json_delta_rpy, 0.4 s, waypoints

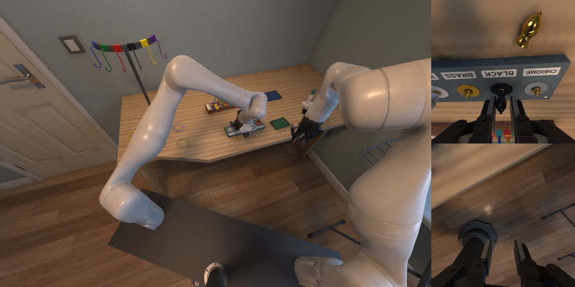R 550 -233 156, -1 1 -100, 14 -99 -1, 30. L 654 72 52, 43 24 -87, -50 86 -1, 19. Camera 14 21 717, 57 17 -81, 29 -96 0

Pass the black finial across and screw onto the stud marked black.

{"right": {"position": {"x": -0.2, "y": -0.2, "z": 0.0}}, "left": {"position": {"x": -1.4, "y": -2.2, "z": -0.1}, "rotation": {"roll": 0.2, "pitch": 0.4, "yaw": 0.1}, "grip": 0.00}}
